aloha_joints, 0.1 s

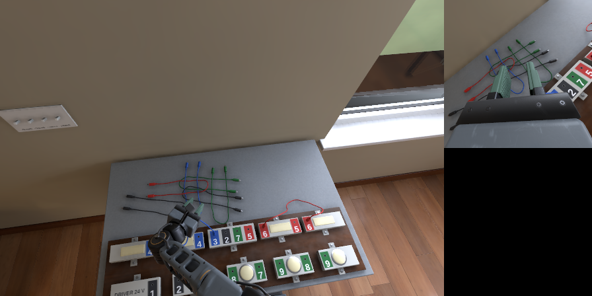R joints -45 16 111 -75 69 -56, 491 187 176, 73 -55 -40, -61 -80 -2, 32. Torso joints 405. Base. Camera 191 157 1003, 54 -11 -84, -16 -99 2
[-0.781, 0.283, 1.939, -1.314, 1.211, -0.974, 0.34, 0.405, 0.000, 0.000, 0.000]

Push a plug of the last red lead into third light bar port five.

[-0.788, 0.287, 1.934, -1.337, 1.248, -0.948, 0.34, 0.405, 0.000, 0.000, 0.000]
